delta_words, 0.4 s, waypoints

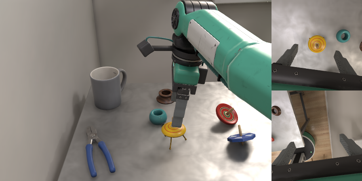R 158 281 1092, 0 100 0, 7 0 100, 110. L 63 460 689, -17 98 1, 7 0 100, 90. Camera 555, -3 51 86, 100 6 0

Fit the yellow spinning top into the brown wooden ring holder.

R right 0 tipaway 0 L left 5 down 45 away 2 close 13
